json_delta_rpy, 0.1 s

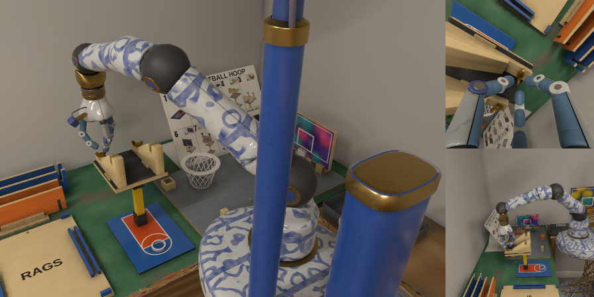R 566 247 1044, 0 -1 -100, 100 7 0, 22, tips 0 -19 146, 16 10 146, -17 9 147. Base. Camera -461 493 1657, 72 -45 -53, -52 -85 1

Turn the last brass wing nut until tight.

{"arm": {"position": {"x": 0.8, "y": 1.5, "z": 0.8}, "rotation": {"roll": -0.1, "pitch": 0.1, "yaw": 13.1}}}
